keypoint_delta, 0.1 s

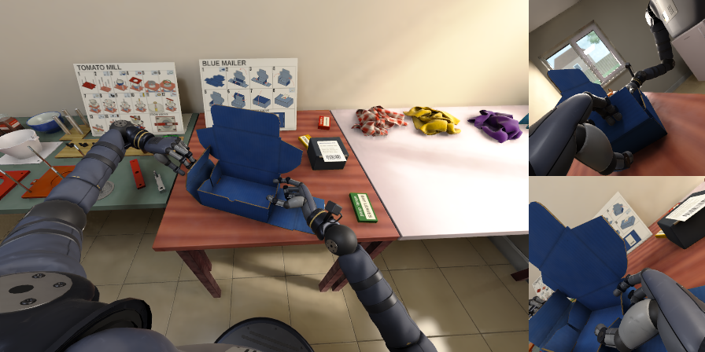R 30 456 369, -94 16 31, 31 -4 95, 35, tips 25 14 123, 19 82 126, 6 45 62, -10 42 56, -22 41 51. L -247 433 438, 59 78 -19, -75 62 24, 50, tips 15 -14 125, 23 -79 125, 6 -79 125, -10 -40 66, -22 -39 60. Base. Camera 522, 0 73 69, 100 0 0

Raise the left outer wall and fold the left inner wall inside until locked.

R500511501504504513495506486t491503500i497496499m500500500r500499500l500500500 L525512494526486491511482496t500500500i500500500m500500500r500500499l501500499 B500500500
